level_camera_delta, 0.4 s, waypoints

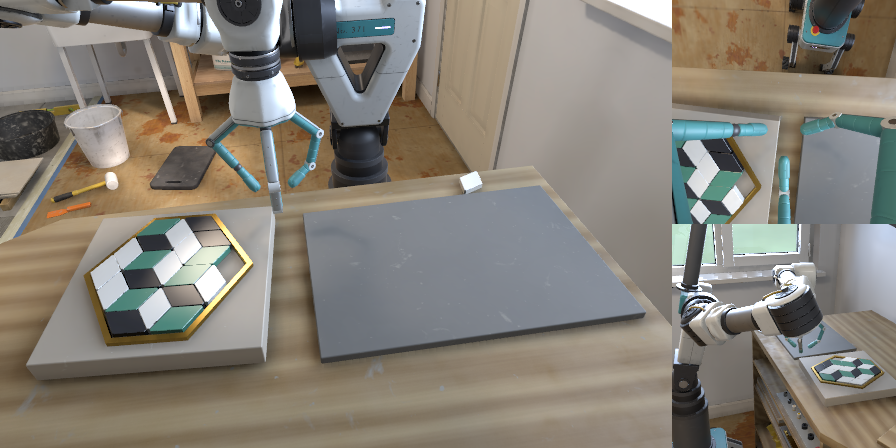R -108 415 557, -1 100 0, 94 1 -34, 49, tips 0 -31 168, 27 15 169, -27 15 169. Base. Camera 458, -3 63 77, 100 5 0

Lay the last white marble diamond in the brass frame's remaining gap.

R655510548500481499501t500500500i500499500m500500500 B500500500
